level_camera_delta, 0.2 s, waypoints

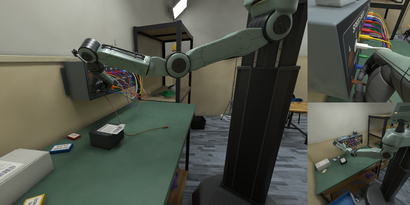R -311 150 718, -49 86 15, 46 11 88, 0, tips 20 42 129, 24 68 133, 8 54 75, -14 52 68. Base. Camera 1173, -1 28 96, 100 3 0

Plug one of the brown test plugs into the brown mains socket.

R508489489504502501499t500499500i500501500m500500500r500500499 B500500500
